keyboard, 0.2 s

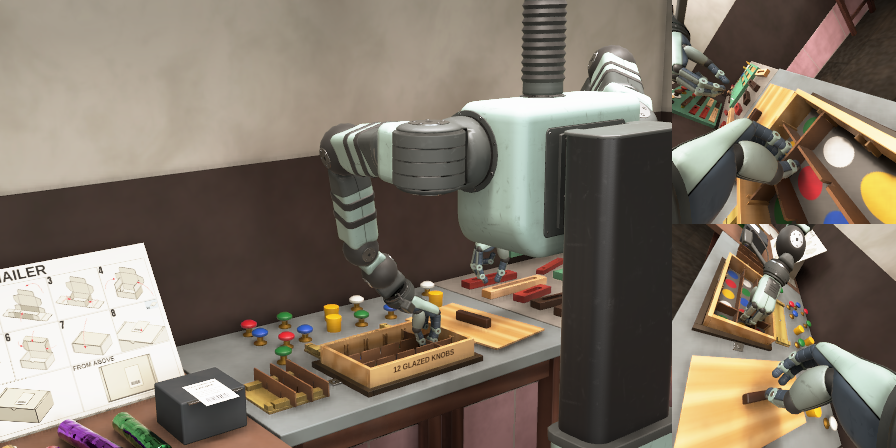R 316 542 1820, 1 100 -2, -100 1 6, 13, tips 13 26 104, 20 52 105, 5 52 105, -8 34 55. L 167 646 1708, 4 100 2, -84 5 -55, 1, tips 13 -32 104, 19 -46 105, 3 -45 105, -8 -37 47. Base. Camera 1451, -1 22 97, 100 3 0

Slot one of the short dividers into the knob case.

R> x1 L> thumb 0 2 0 index 0 -2 0 middle 0 -3 0
